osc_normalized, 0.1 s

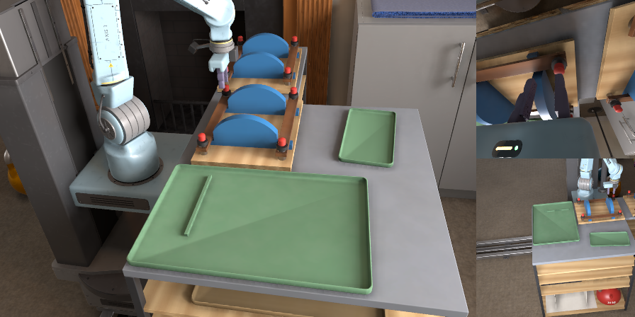R 314 173 100, 0 -1 -100, -1 100 -1, 31. Base. Camera 638 -971 654, -21 79 -58, 98 21 -6

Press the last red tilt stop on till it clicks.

[0.000, -0.002, 0.126, 0.000, 0.000, 0.000, -0.63, 0.000, 0.000, 0.000]
